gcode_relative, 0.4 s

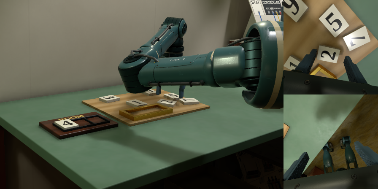R 416 4 280, 0 0 -100, 0 -100 0, 110. L 487 378 48, 0 0 -100, -36 -93 0, 66. Base. Camera -773 468 385, 96 0 -27, 1 -100 5

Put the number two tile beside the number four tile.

T2 G91 G1 X-3.0 Y5.8 Z-10.6
